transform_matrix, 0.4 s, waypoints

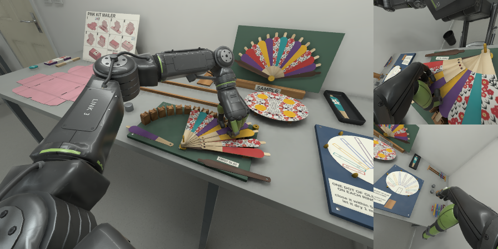R 440 -386 1162, 0 0 -100, 100 0 0, 96, tips 15 -12 123, 21 106 124, 4 106 125, -13 107 122, -28 104 102. L 491 176 887, -1 -3 -100, 55 84 -3, 11, tips 17 -28 106, 18 -63 108, 7 -44 70, -9 -40 62, -21 -39 57. Base. Head 35 40. Camera 91 48 1253, 63 45 -64, 58 -82 0
right matrix: -0.001 1.000 -0.003 0.440 1.000 0.001 0.002 -0.386 0.002 -0.003 -1.000 1.162; gripper: 0.096; thumb: 0.015 -0.012 0.123; index: 0.021 0.106 0.124; middle: 0.004 0.106 0.125; ring: -0.013 0.107 0.122; little: -0.028 0.104 0.102
left matrix: -0.837 0.547 -0.013 0.491 0.547 0.836 -0.029 0.176 -0.005 -0.032 -0.999 0.887; gripper: 0.011; thumb: 0.017 -0.028 0.106; index: 0.018 -0.063 0.108; middle: 0.007 -0.044 0.070; ring: -0.009 -0.040 0.062; little: -0.021 -0.039 0.057
base: 0.000 0.000 0.000
head: 0.616 0.693

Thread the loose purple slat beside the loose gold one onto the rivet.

right matrix: 0.000 1.000 -0.003 0.441 1.000 0.000 0.003 -0.386 0.003 -0.003 -1.000 1.162
left matrix: -0.837 0.547 -0.012 0.491 0.547 0.837 -0.030 0.176 -0.006 -0.032 -0.999 0.907; gripper: 0.008; thumb: 0.017 -0.029 0.106; index: 0.018 -0.060 0.107; middle: 0.007 -0.044 0.069; ring: -0.010 -0.041 0.063; little: -0.021 -0.040 0.056
